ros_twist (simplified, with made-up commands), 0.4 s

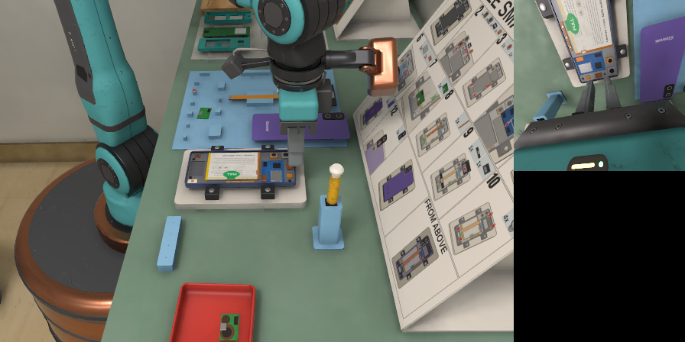R 513 -174 914, 0 0 -100, -35 93 0, 18. Camera 679 -702 1364, -30 69 -66, 93 37 -3

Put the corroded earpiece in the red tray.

twist: {linear: {x: -0.031, y: -0.010, z: -0.019}, angular: {x: 0.00, y: 0.00, z: 0.00}}
gripper: {position: 0.018}
